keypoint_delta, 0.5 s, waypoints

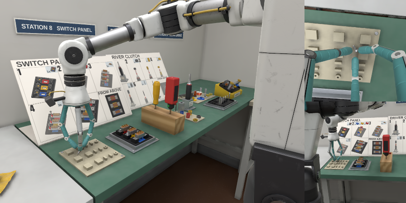R -224 345 595, 0 100 0, -41 0 91, 14, tips 0 -13 199, 12 7 200, -12 7 200. Camera 377, 1 30 95, 100 -4 0

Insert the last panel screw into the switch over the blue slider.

R500515499503500496499500504t500500500i500501500m500500500
